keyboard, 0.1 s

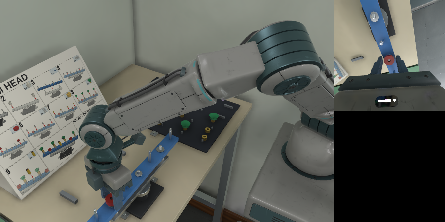R -119 628 480, 1 100 0, 72 0 -70, 38. Base. Camera 738, 1 60 80, 100 -2 0

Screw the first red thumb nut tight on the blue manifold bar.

> q12
